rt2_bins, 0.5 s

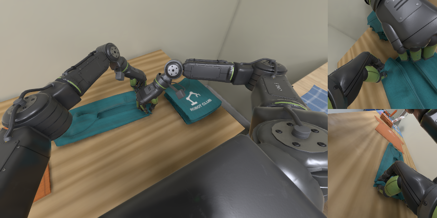R 408 -118 17, 2 14 -99, 8 99 14, 3, tips 15 28 123, 21 46 124, 4 47 124, -13 47 122, -28 49 109. L 539 -131 17, 0 15 -99, 9 98 15, 2, tips 15 -38 125, 22 -57 126, 3 -54 127, -12 -47 122, -28 -50 109. Base. Head -28 55. Camera 85 -36 495, 51 -27 -82, -47 -88 0

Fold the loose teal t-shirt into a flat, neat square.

0 128 128 128 128 128 128 255 128 130 128 128 128 128 128 128 128 128 128 128 128 128 128 128 128 128 128 128 128 255 128 128 128 129 128 129 128 128 128 128 128 128 128 128 128 128 128 128 128 128
